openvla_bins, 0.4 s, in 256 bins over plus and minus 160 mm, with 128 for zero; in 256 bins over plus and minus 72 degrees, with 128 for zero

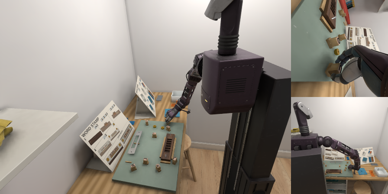R 184 190 1326, -34 71 61, -69 25 -68, 26, tips 13 19 104, 20 58 105, 5 58 105, -8 34 56, -17 33 50. Base. Camera 835, -11 -89 -45

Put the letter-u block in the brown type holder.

127 125 127 128 128 128 21 128 127 128 128 127 128 128 127 128 128 128 128 128 128 128 128 128 128
